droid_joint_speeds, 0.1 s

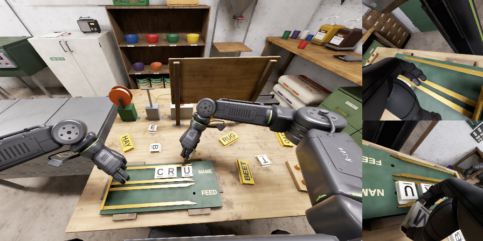R joints 81 36 -92 104 117 -73 -77, 389 -50 76, 1 0 -100, -74 67 0, 38, tips 13 14 104, 19 65 105, 5 65 105, -9 35 47, -18 35 43. L joints 79 80 -89 132 117 -71 -75, 295 216 100, 0 0 -100, 49 87 0, 56, tips 13 -5 104, 20 -74 105, 6 -74 105, -9 -34 56, -18 -33 50. Torso joints 688. Base. Camera 134 -2 539, 69 -2 -72, -3 -100 0

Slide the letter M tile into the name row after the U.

[0.56, -0.13, -0.74, 0.26, 0.30, -0.21, -1.07, 0.71, 0.000, 0.000, 0.000, 0.000, 0.000, 0.000, 0.000, 0.000, 0.000, 0.000, 0.000, 0.000, 0.000, 0.000, 0.000, 0.02, 0.00, 0.02, 0.00, 0.02, -0.02, 0.01, 0.30, 0.000, 0.000, 0.000, 0.000, 0.000, 0.000, 0.000, 0.000, 0.000, 0.000, 0.000, 0.000, 0.000, 0.000, 0.000, -0.010, 0.000, 0.000, 0.00]
